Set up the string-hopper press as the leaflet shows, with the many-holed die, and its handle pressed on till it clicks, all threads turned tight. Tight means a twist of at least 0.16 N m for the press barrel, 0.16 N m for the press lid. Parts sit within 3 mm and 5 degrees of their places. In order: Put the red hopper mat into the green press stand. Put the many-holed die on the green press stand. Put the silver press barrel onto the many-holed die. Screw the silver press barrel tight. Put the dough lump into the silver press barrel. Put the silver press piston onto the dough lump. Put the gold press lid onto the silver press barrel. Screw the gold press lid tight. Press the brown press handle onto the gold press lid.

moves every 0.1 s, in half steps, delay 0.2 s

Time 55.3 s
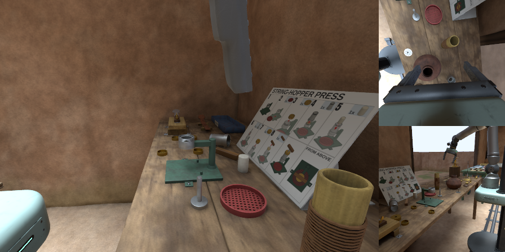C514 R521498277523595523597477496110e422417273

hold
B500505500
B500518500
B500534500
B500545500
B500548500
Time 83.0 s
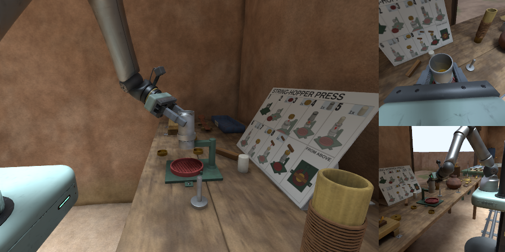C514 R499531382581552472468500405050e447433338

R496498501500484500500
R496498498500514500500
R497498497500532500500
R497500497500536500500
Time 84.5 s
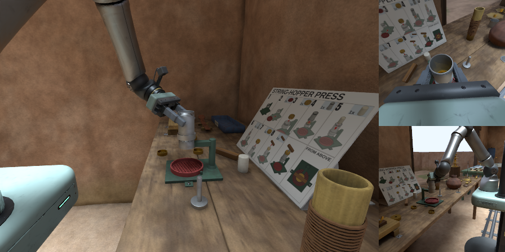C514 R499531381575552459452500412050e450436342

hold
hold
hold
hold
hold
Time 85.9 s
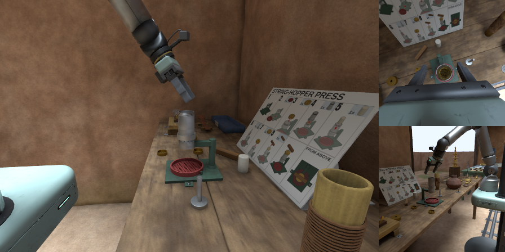C514 R501514383552585494490499401075e436422316

R490540501492434545500
R481560493485430543500
R475568487481430541500e606550483
R478554487484448530500
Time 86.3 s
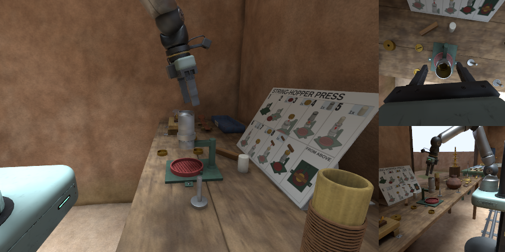C514 R501519384521598507536499407072e444424310

R489532491491472516500
R492514497494488505500
hold
R500500500500500500500
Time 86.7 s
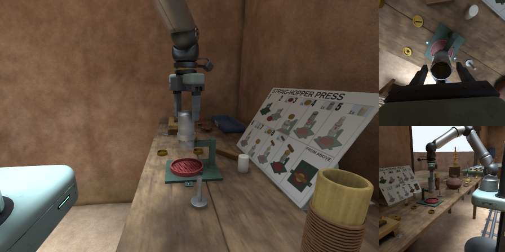C514 R497529382500600500565500424072e461432308

hold
R500500500500500500460
R500498500500500500460
R500498500500500500460
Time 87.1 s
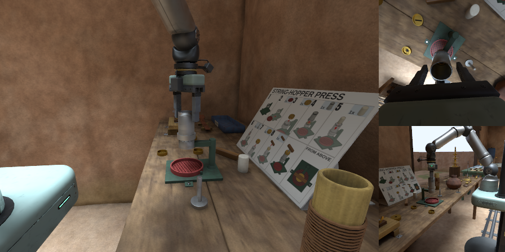C514 R497529382500600500565500424071e462433308

R501498499500500500490
R501498499500506500490
R501500499500532500490
R501500499500564500500
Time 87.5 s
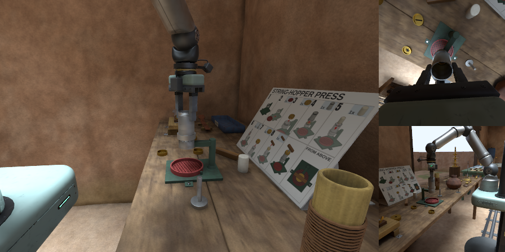C514 R497529382500600500565500424050e462433308

R501500499500590500500
R501500499500604500500
R501500499500608500500
R501500499500610500500
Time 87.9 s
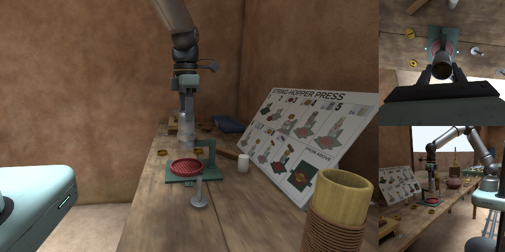C514 R497529382500600500518500402050e458431311

R503500497500610500500
R503500497500610500500
R503500497500610500500
R503500497500610500500
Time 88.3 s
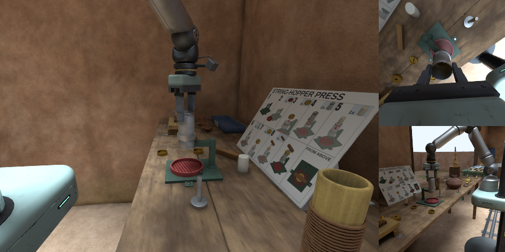C514 R497529382500600500440500420050e453428315

R502500496500612500500
R502500496500612500500
R500500497500610500500
R500498497500610500500
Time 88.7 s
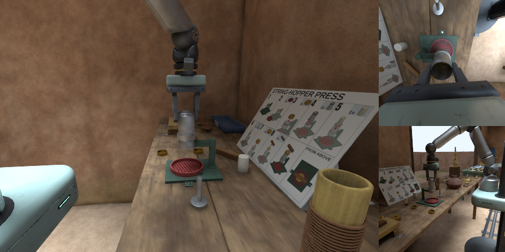C514 R497529383500600500400500491050e449427319

R500498497500610500500
R500498497500610500500
R500498497500610500500
R500498497500610500500
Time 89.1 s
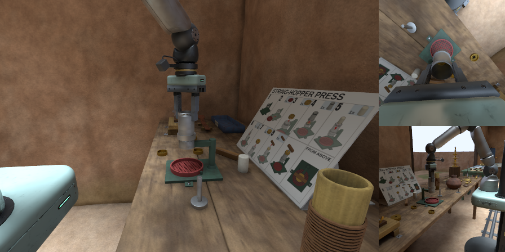C514 R497529382500600500427500568050e445426323

R500498497500610500500
R500498497500610500500
R499498499500610500500
R499498499500608500500
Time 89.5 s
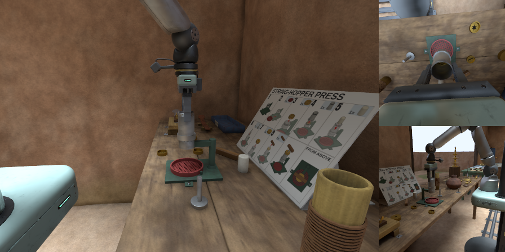C514 R497529382500600500501500600050e443426326

R499498499500608500500
R499498499500610500500
R500498500500610500500
R500498500500608500500
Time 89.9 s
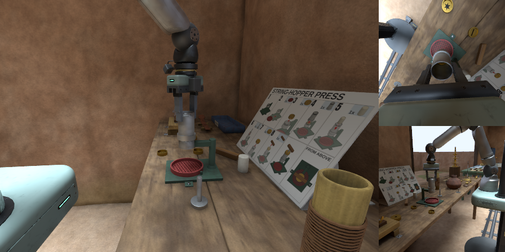C514 R497530382500600500575500567050e440426328

R500498500500608500500
R500498500500610500500
R500498500500610500500
R501498499500604500500
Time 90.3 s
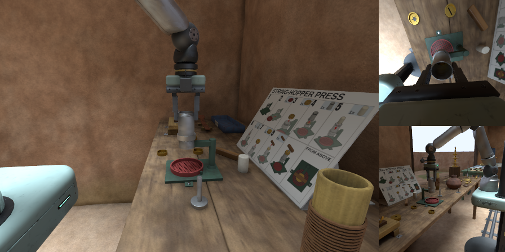C514 R497530382500600500599500490050e437426331

R501498499500578500500
R501500499500550500500e480504523
R501500499500538500500e462510547
R501500499500534500500e453514558
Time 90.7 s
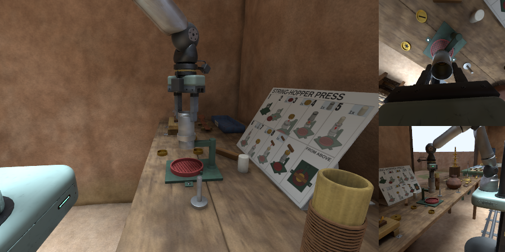C514 R497530382500600500569500427050e434427336

R501500499500528500500e457516554
R501498499500518500513e471514539
R501498499500508500500
hold
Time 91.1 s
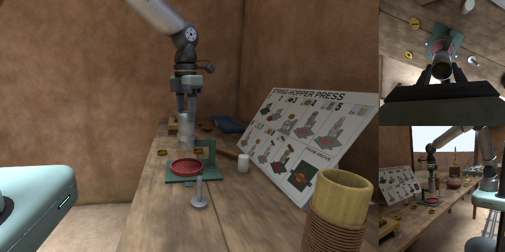C514 R497530382500600500553500415051e426429345

hold
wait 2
R500500500500466500500e495504507
R500500500500432500500
R500500500500410500500
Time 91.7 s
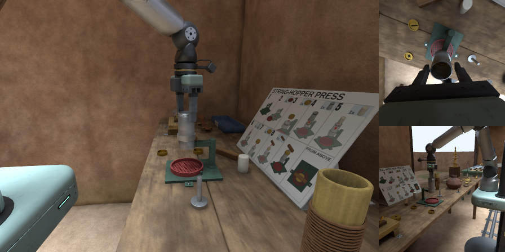C514 R497529382500600500551500414063e425430347

R501500499500396500500
R500500500500390500500
R500500503500388500500
R500500500500388500500
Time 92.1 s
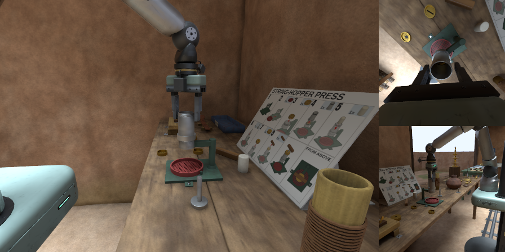C514 R497530382500600500593500462063e427429344

R500500500500388500500
R500498500501388501500
R500500500501390501500
R500500500500390500500
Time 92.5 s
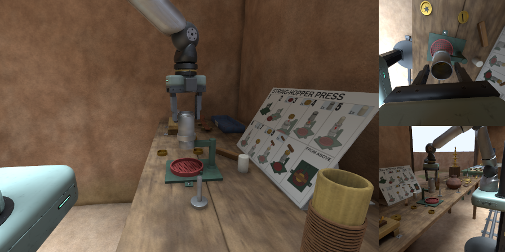C514 R497530382500600500589500545063e430427339

R500500500500388500500
R500500500500388500500
R500500500500388500500
R500500500500388500500
